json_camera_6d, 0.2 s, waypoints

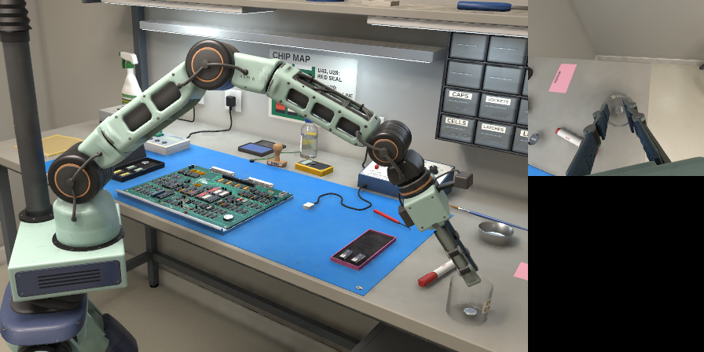R 376 171 1036, 55 82 17, -23 34 -91, 32. Base. Camera 617, 1 -94 -35
{"arm": {"position": [0.376, 0.171, 1.036], "rotation": [0.801, -0.463, -0.379, -0.231, 0.345, -0.910], "gripper": 0.032}, "base": [0.000, 0.000, 0.000]}

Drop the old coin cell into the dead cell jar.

{"arm": {"position": [0.372, 0.169, 1.037], "rotation": [0.806, -0.457, -0.376, -0.231, 0.341, -0.911], "gripper": 0.032}, "base": [0.000, 0.000, 0.000]}
